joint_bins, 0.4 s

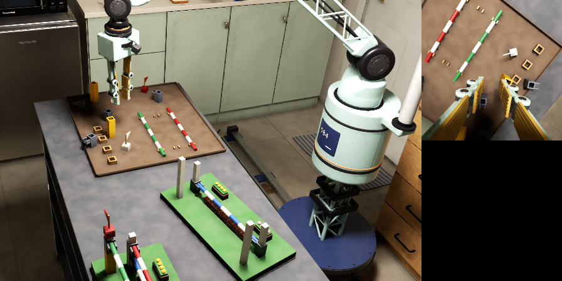R joints 13 48 73 1 60 -131, 939 -210 165, -1 1 -100, 89 46 0, 38. Torso joints 155. Base. Camera 1380 1344 1122, -38 -72 -58, -91 41 9

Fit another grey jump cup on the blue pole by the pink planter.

141 146 108 128 130 111 55 128 128 128 128
